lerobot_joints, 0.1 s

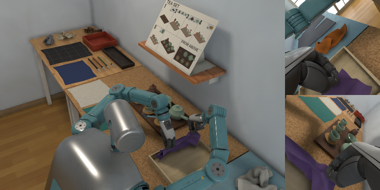R joints 117 18 -70 66 106 -81 -35, 651 -31 116, -1 -1 -100, 10 99 -1, 0, tips 14 48 121, 20 55 124, 3 51 124. L joints 120 26 -74 107 109 -71 -13, 474 -15 116, 0 1 -100, 11 99 1, 0, tips 17 -47 121, 21 -60 125, 4 -54 125. Torso joints 56. Base. Camera -199 -671 1098, 50 63 -59, 79 -62 1
{"right_j1.pos": 117.4, "right_j2.pos": 17.9, "right_j3.pos": -70.0, "right_j4.pos": 65.6, "right_j5.pos": 105.5, "right_j6.pos": -80.9, "right_j7.pos": -34.6, "right_grip.pos": 0, "right_thumb_x.pos": 14.4, "right_thumb_y.pos": 48.4, "right_thumb_z.pos": 121.0, "right_index_x.pos": 20.4, "right_index_y.pos": 55.0, "right_index_z.pos": 123.9, "right_middle_x.pos": 3.3, "right_middle_y.pos": 50.9, "right_middle_z.pos": 123.7, "left_j1.pos": 120.3, "left_j2.pos": 25.7, "left_j3.pos": -74.0, "left_j4.pos": 107.1, "left_j5.pos": 109.5, "left_j6.pos": -70.5, "left_j7.pos": -12.5, "left_grip.pos": 0, "left_thumb_x.pos": 16.8, "left_thumb_y.pos": -47.2, "left_thumb_z.pos": 121.0, "left_index_x.pos": 21.1, "left_index_y.pos": -59.9, "left_index_z.pos": 124.6, "left_middle_x.pos": 4.1, "left_middle_y.pos": -53.8, "left_middle_z.pos": 124.7, "t1.pos": 56.2, "forward.pos": 0.0, "left.pos": 0.0, "turn_left.pos": 0.0}

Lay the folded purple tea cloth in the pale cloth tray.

{"right_j1.pos": 117.2, "right_j2.pos": 18.4, "right_j3.pos": -69.9, "right_j4.pos": 66.2, "right_j5.pos": 105.5, "right_j6.pos": -80.7, "right_j7.pos": -34.7, "right_grip.pos": 0, "right_thumb_x.pos": 18.1, "right_thumb_y.pos": 64.0, "right_thumb_z.pos": 113.3, "right_index_x.pos": 20.5, "right_index_y.pos": 44.7, "right_index_z.pos": 119.4, "right_middle_x.pos": 4.5, "right_middle_y.pos": 45.2, "right_middle_z.pos": 120.6, "left_j1.pos": 120.4, "left_j2.pos": 25.2, "left_j3.pos": -74.1, "left_j4.pos": 106.8, "left_j5.pos": 109.3, "left_j6.pos": -70.4, "left_j7.pos": -12.3, "left_grip.pos": 0, "left_thumb_x.pos": 17.6, "left_thumb_y.pos": -62.4, "left_thumb_z.pos": 113.7, "left_index_x.pos": 20.3, "left_index_y.pos": -46.8, "left_index_z.pos": 119.4, "left_middle_x.pos": 4.7, "left_middle_y.pos": -46.0, "left_middle_z.pos": 120.8, "t1.pos": 56.2, "forward.pos": -0.1, "left.pos": 0.2, "turn_left.pos": 0.0}
